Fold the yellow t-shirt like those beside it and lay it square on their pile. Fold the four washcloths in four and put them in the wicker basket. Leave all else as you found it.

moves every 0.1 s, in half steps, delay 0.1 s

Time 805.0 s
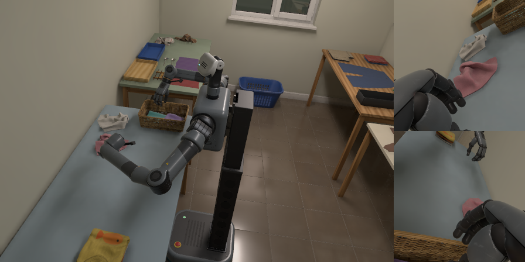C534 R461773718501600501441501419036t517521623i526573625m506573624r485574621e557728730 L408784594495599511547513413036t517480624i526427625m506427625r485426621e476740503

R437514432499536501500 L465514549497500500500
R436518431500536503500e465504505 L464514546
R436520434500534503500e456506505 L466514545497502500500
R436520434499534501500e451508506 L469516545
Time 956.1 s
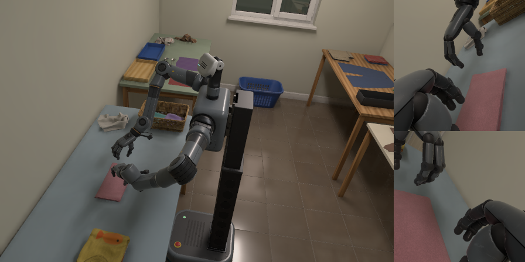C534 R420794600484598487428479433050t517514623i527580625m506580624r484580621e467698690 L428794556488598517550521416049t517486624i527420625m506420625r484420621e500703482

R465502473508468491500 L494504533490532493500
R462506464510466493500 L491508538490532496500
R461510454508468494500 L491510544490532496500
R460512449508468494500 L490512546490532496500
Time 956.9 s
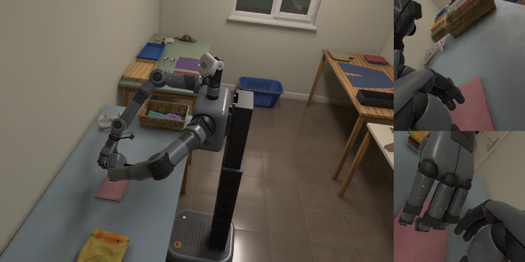C534 R405799583498600496466496406050t517514623i527580625m506580624r484580621e461707664 L424799572499600505508505400049t517486624i527420625m506420625r484420621e477712493

R484522476507476498500 L496524521493524499500
R493524485504478498500 L498524514493520499500
R497528494503486500500 L499528507494512500500
R499536499503494500500 L500536503
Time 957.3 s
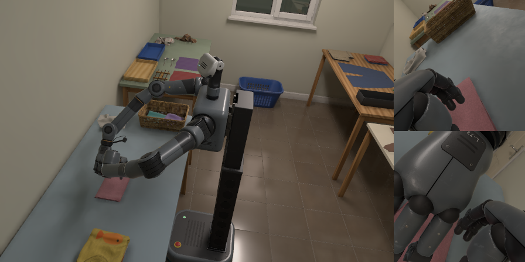C534 R402804578500600500484500401050t517514623i527580625m506580624r484580621e462716654 L424804576500600499492499400049t517486624i527420625m506420625r484420621e471716498

R499540501 L501540501500502500500
R500538500 L501538499
R500526500 L500526500
R501512501
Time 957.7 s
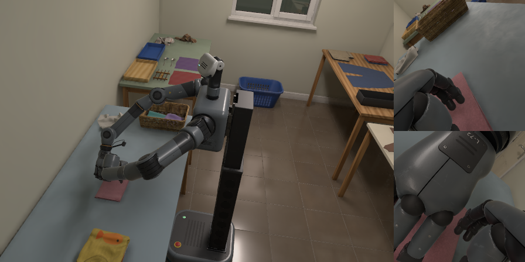C534 R402812578500600501485501401050t517514623i527580625m506580624r484580621e463724651 L424812575500600499490499400049t517486624i527420625m506420625r484420621e470721500

L501502501
hold
hold
hold
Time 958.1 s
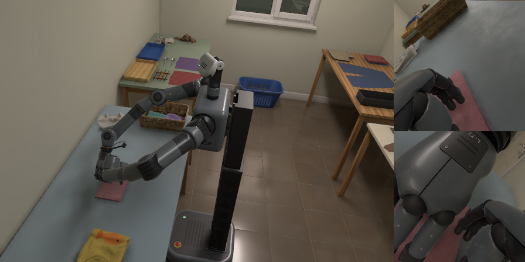C534 R402813579500600501485501401050t517514623i527580625m506580624r484580621e464724651 L424813576500600499490499400049t517486624i527420625m506420625r484420621e470721500

R500502500 L499502499
R500508500500502500500 L499508499
R500516500 L500514500501498501500
R500520500 L499518501
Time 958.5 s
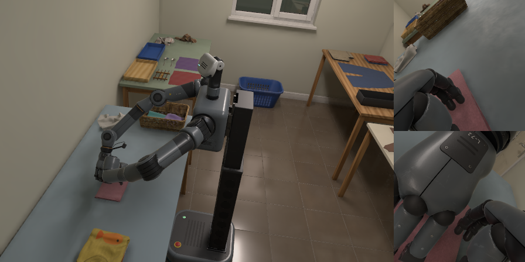C534 R402814579500600501484501401050t517514623i527580625m506580624r484580621e464726650 L423815576500600499491499400049t517486624i527420625m506420625r484420621e470722500

R500520500 L500520500
R500520500 L500520500
R501520499 L500518500
R500516500 L500512500
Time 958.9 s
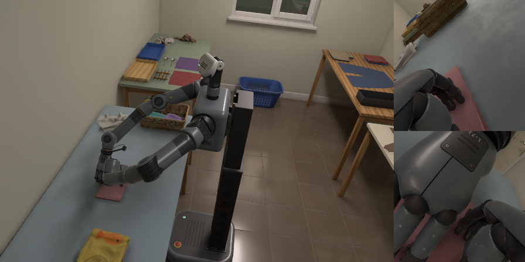C534 R402818578500600501484501401050t517513623i527579624m506580624r484580621e466731648 L423818576500600500491500400049t517487624i526421624m506421624r484420621e470724501

R500516500500500500500
R500514500 L499510499
Rt501501501
R501512501 Li500498500
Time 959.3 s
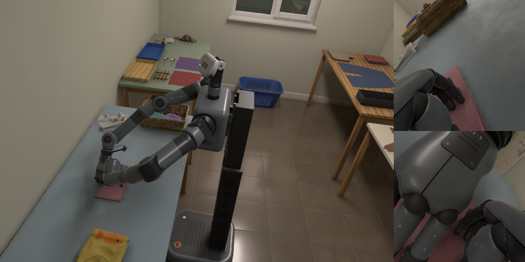C534 R402818578500600500483500401050t516513623i526579624m506580624r484580621e466732648 L423818576499600500491500400049t517487624i526421624m506421624r484420621e470725501

Ri500502501 Li500498501
Lm500498501
R500510500
hold
R500512500i500502500
Li500497500
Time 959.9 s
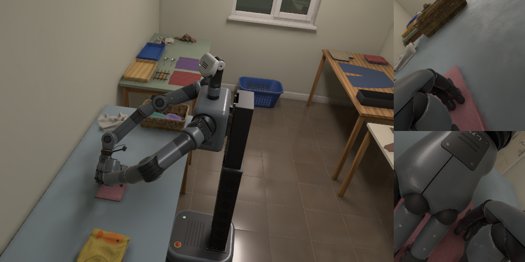C534 R402818578500600501484501401050t517513624i526579625m506580624r484580621e466731648 L423818576499600500491500400049t517487624i526421625m506420625r484420621e470725501

Lt499499500m500498500
Rt500504500i500497500m500497501r500497500 Lt500496500i500503500m500503500r500503500
Rt500505500i500495500m500496501r500495500 Lt500495500i500505500m500505500r500505500
Rm500495500 L499508499t500495500i499505500
Rt500505500i500495500m500494500r500495500 Lt500495500i499506500m500505500r500505500
R501510501t500505500i500495500m500494500r500495500 L500510497i499506500m500505500r500505500
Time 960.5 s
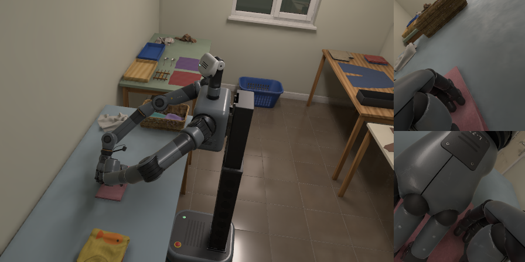C534 R402818578500600501483501401043t516516624i526576625m506575625r485575621e466731648 L423818576499600500491500400041t517483624i526425625m506425625r485426621e470724501

Ri500495500m500495500r500495500 Lt500496500i499506500m500505500r500505500
Rt501506500i500495500m500494500r500495500 L500510497t500495500i499507500m500505500r500505500
Ri500495500m500494500r500495500 Li499507500m500505500r500505500
R500512500t501506500i499495500m500494500r500495500 Lt500495500i499507499m500505500r500505500
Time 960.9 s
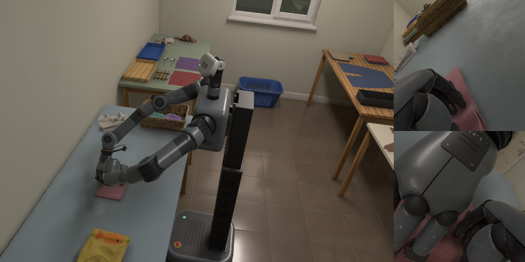C534 R402818578500600501483501401034t516519624i526571625m506568625r486568621e466731648 L423818576499600500491500400032t516480624i525432625m506431625r486432621e470725501

Rt500507500i499495500m500494500r500495500 Lt500494500i499507499m500505500r500505500
Ri499494500m500494500r500495500 Li499507500m500505500r500505500
Rt500508499i499494500m500494499r500495500 Lt501494500m500505500r500505500
R500510503t500509499i499494500m500493499r500495500 Lt501493500i499506500m500505500r500505500
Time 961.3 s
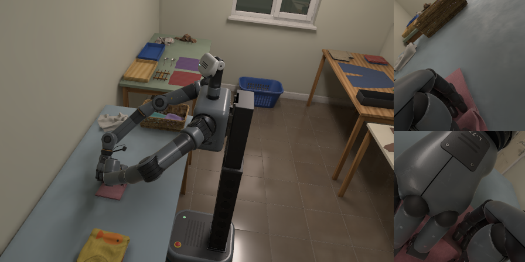C534 R402818578500600501483501401024t517523624i525566625m506561625r486562621e466731648 L423818576499600500491500400022t516476624i525439625m506436625r486438621e470724501

Ri499493499m500494499r500495500 L500510497t501493500i499507500m500505500r500505500
Rt500506500i499493500m500495500r500495500 Lt500492499i499507499m500505500r500505500
R500512500t500506500i499494500m500495500r500494500 Lt500496499i499508499m500506500r500505500
Rt500507500i499494500m500494500r500494500 Li500504499m500506499r500505500
